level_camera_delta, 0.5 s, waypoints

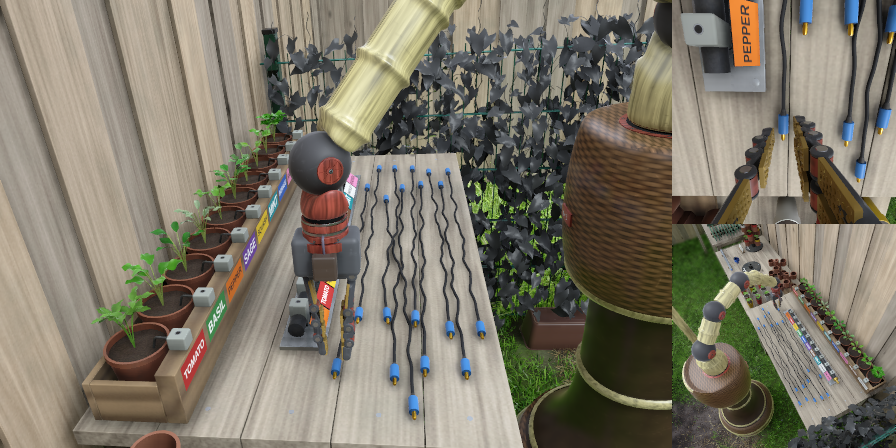R -41 521 640, -1 100 -7, 100 0 -7, 22. Base. Camera 579, -3 45 89, 100 7 0

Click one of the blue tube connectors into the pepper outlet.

R501526515499506500500 B500500500
